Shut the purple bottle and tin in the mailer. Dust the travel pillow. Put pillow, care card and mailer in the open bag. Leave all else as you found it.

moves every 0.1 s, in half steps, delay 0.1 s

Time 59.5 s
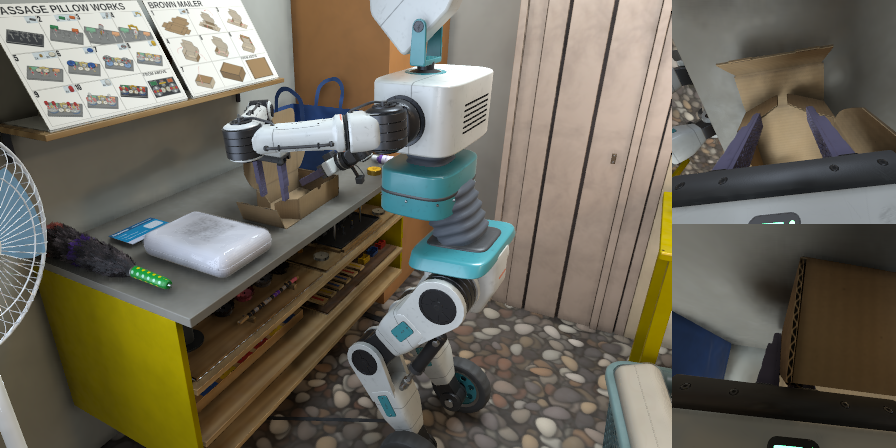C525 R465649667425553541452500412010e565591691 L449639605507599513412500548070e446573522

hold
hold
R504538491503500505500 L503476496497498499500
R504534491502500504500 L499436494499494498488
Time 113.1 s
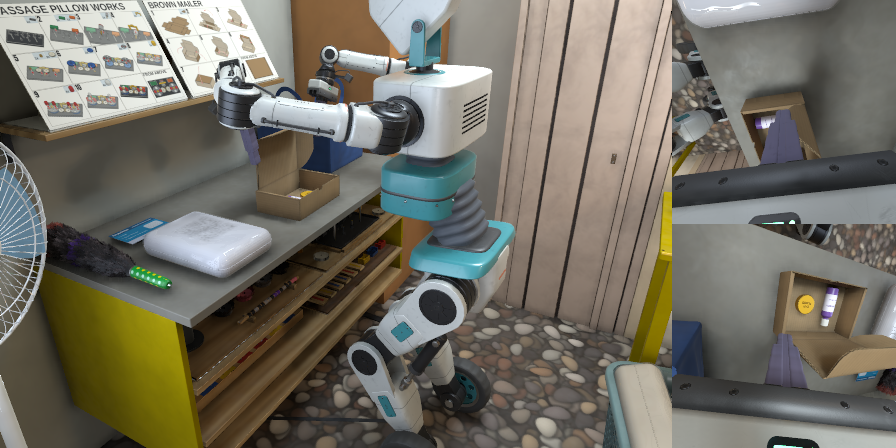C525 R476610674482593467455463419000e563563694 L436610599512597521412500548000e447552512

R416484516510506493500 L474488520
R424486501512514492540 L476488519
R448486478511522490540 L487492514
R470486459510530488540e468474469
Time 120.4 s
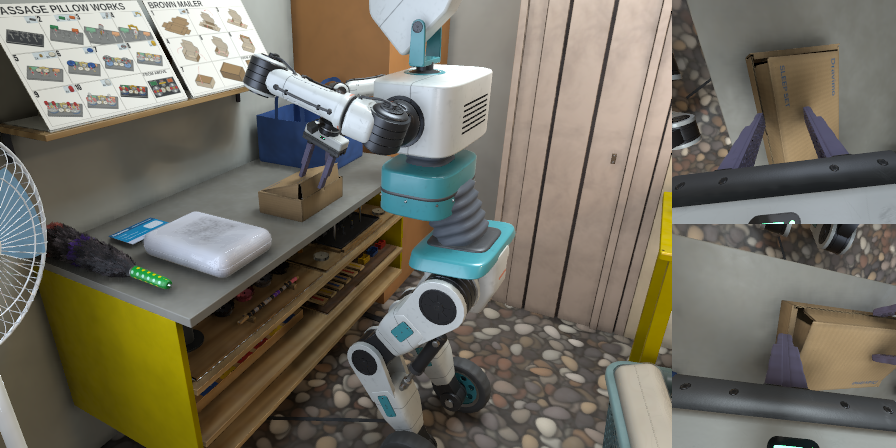C525 R488638655488597478453475415000e567570695 L476632619468593518419463545062e456542550

L512522494491502482500
L512530494486500473503
L509528495487500475500
L504522498491500482500
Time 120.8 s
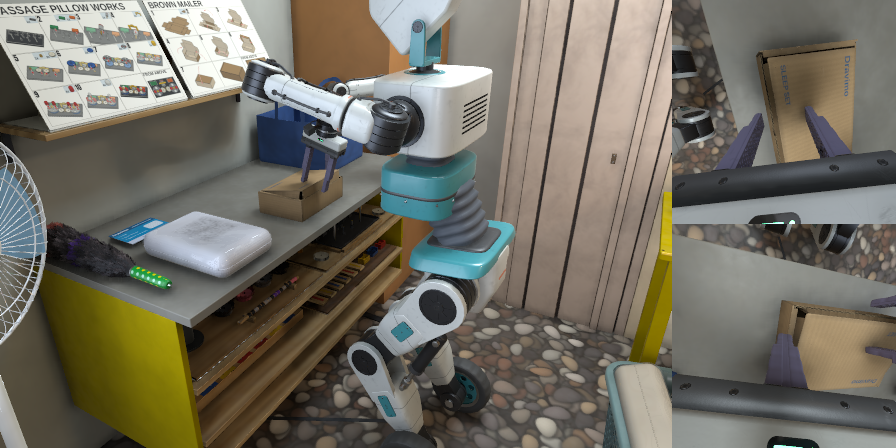C525 R488638655488597478453475415000e567570695 L478636617479597512415475547066e455546549

L502518499493500486500
L502516499492500488500
L502510499
L502508499498500496500
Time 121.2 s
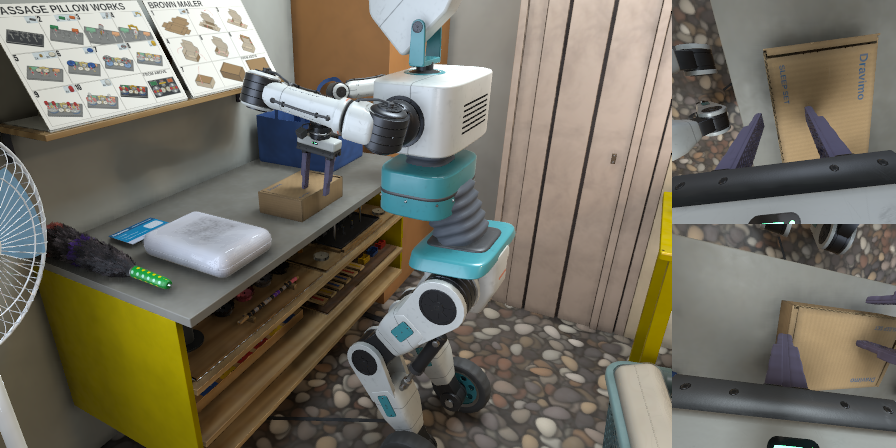C525 R488638655488597478453475415000e567570695 L478639617489599506413488548065e453551549

hold
hold
R502484499 L501462497e503474494
R502456495 L496420493499498498500e505452479
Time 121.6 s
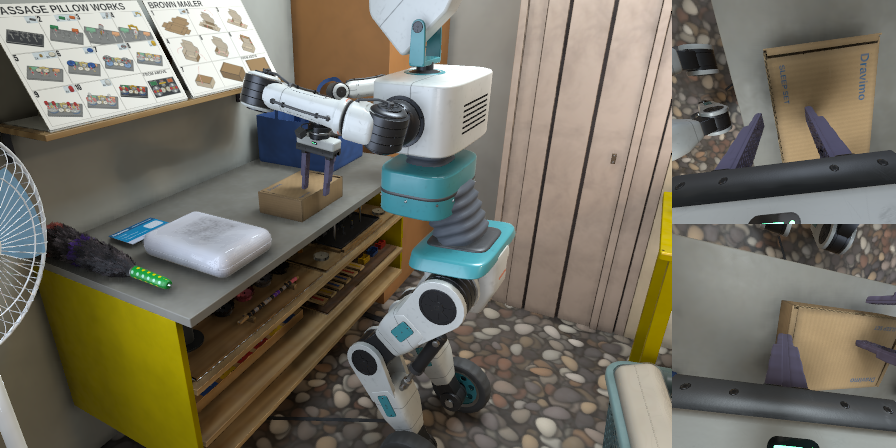C525 R488638655488597478453475415000e567570695 L479639617490599506413488548066e453551549

R492438477496508505500 L475412474499488498500
R484438456491518509500 L454436450498478496500
R478448440488524511500 L437466436500470496500
R473458426483526511500 L430486426501466497500
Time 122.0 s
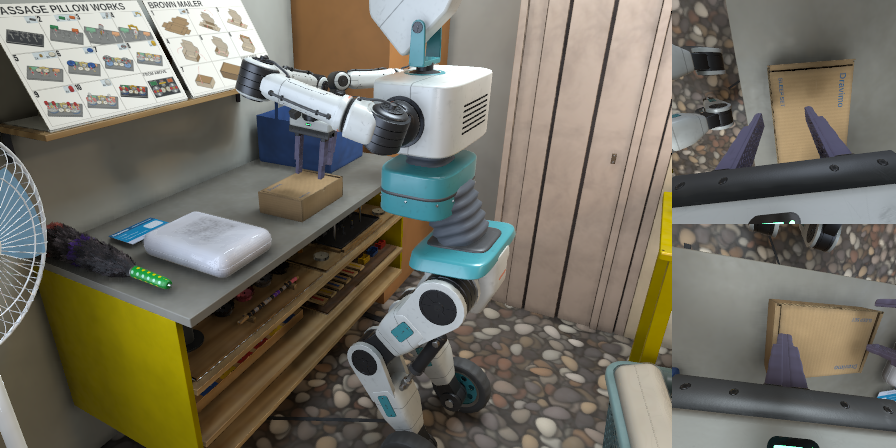C525 R487627650483596476448471420000e567566695 L473623611491600504409490541065e452543540

R468466417481526512500e483492493 L428496422499466498500e488500412
R464470408482524514500e473492491 L428496422498466496500e494500415
R459480404482518514500e461500486 L428496422500464496500e499506415
R456490401484512513500 L427496421499464498500e503508419
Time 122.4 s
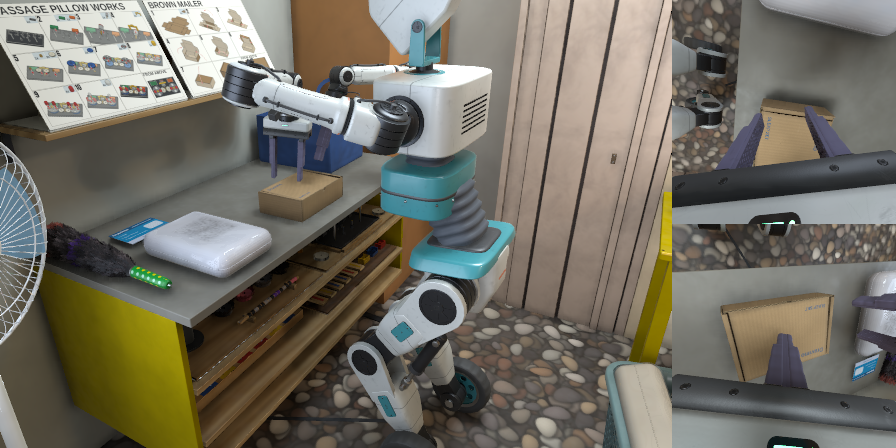C525 R479619632469590470437457435000e562565694 L458621595493600503402493516065e449543520

R456500401486504512500 L428496422499466498500e507510427
R456506401486498512500 L428496422498466496500e510512432
R454512402486496512500 L428496422498466496500e512514435
R455512404489496513500 L426496423499466498500e513514442
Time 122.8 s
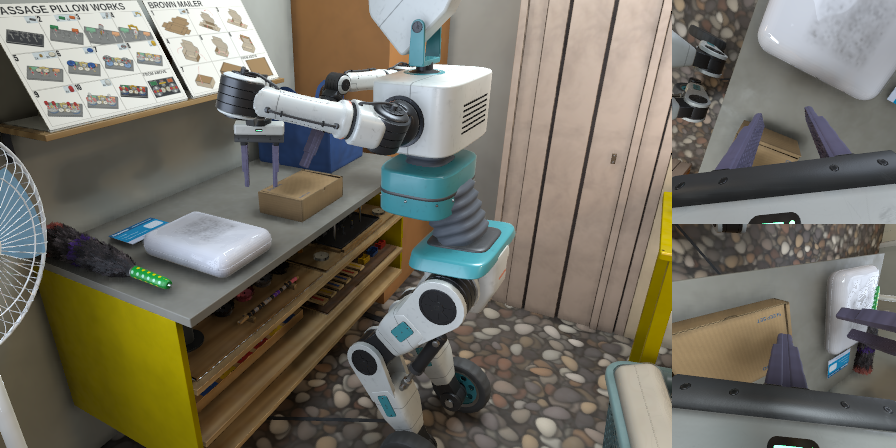C525 R469618610460583461439444443000e550567689 L442620578496600501401496489065e450545502

R456512403489496513500 L426496423499464498500e513514451
R455512404488494511500 L429496424499464498500e514512457
R455514404488494511500 L431498423499466498500e514510461
R455512404489496513500 L430500421499468498500e511510469
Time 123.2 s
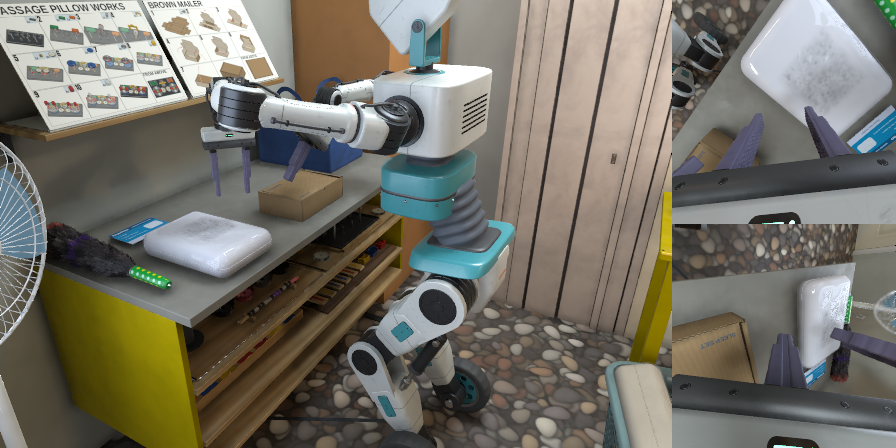C525 R459621589455576453446435447000e537572679 L425619561498600500407498463065e453549491

R456512403489496513500 L430506421499468498500e512510471
R455512404490494512500 L432512421499468498500
R453514405490494512500 L432518421500470500500
R455514404488496511500 L434524421500470500500
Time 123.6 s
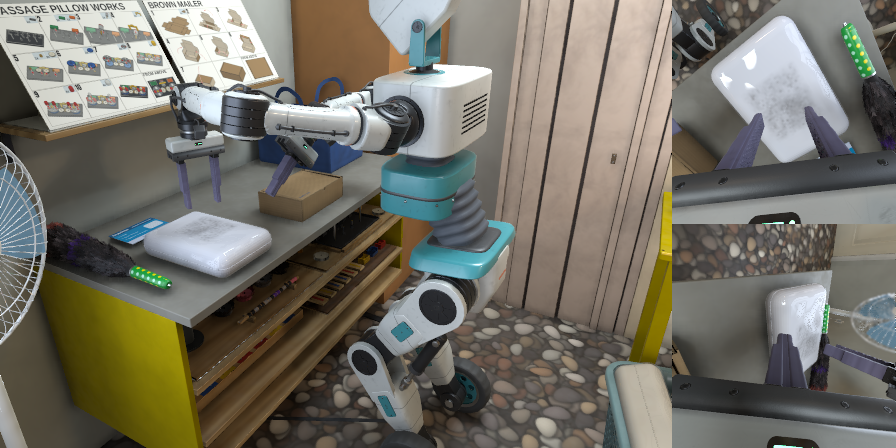C525 R449624567451568445454426450000e526579666 L410620544500600500419500441065e456551484

R456512406488496511500e468530426 L437528422500472500500
R458510414490496512500e475524430 L439530421498474501500
R472508447495498507500e485514454 L438532420498474501500
R490504485497500504500 L437534422499474503500
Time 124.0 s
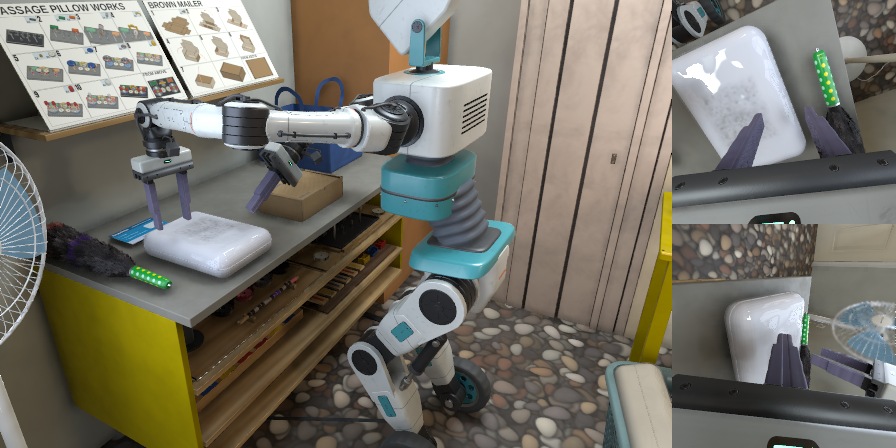C525 R439626546448559438462419455000e518585649 L395626526501600500434501425065e456555482

L437532422499472503500
L442530427499474503500
R500500500 L464518456499486503500
L488506486498496501500
